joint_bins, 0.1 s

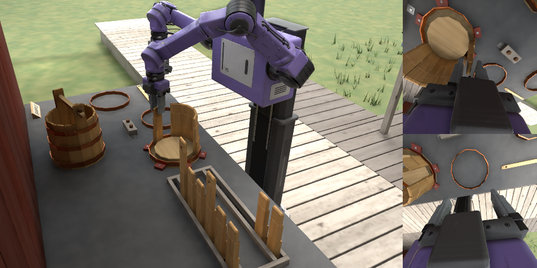R joints 136 77 67 138 -26 -121 111, 330 -250 1053, 0 0 -100, -16 -99 0, 94. L joints 137 -11 45 87 -9 -67 92, 451 -68 970, 0 0 -100, 30 -96 0, 30. Torso joints 731. Base. Camera 1002 1007 1595, -49 -70 -52, -82 57 1

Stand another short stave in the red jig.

128 128 128 128 128 128 128 255 132 133 130 130 130 122 125 81 128 128 128 128
